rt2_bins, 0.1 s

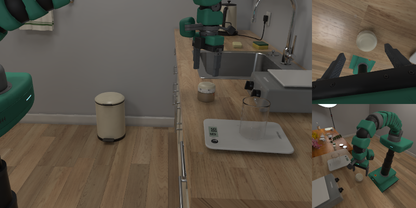R 709 238 112, 0 -1 -100, 55 -84 1, 94. Camera 572 -812 417, -3 92 -39, 100 4 1

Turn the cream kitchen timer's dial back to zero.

0 130 126 119 130 128 125 37
